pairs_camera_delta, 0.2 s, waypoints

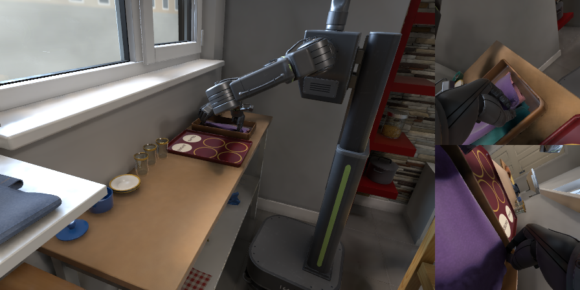R -76 -104 1332, -48 80 36, -32 23 -92, 0, tips 6 43 100, 15 40 103, 5 38 53, -9 36 47, -18 35 42. L 103 -69 1277, -10 95 30, -33 25 -91, 0, tips 14 -33 104, 15 -45 103, 5 -38 53, -8 -36 47, -19 -35 43. Base. Camera 514, 5 -90 -43

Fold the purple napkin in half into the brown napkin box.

R: position x=+0 y=+1 z=-1 thumb thumb_x=+8 thumb_y=-4 thumb_z=+2 middle middle_x=+0 middle_y=-1 middle_z=+4 ring ring_x=+0 ring_y=-1 ring_z=+2 little little_x=+1 little_y=+0 little_z=+2 | L: position x=+0 y=+1 z=-1 thumb thumb_x=+1 thumb_y=-13 thumb_z=-5 index index_x=+1 index_y=+11 index_z=-5 middle middle_x=+0 middle_y=+0 middle_z=+0 ring ring_x=+0 ring_y=+0 ring_z=+0 little little_x=+0 little_y=+1 little_z=+1 | base forward=+0 left=+0 turn_left=+0.0
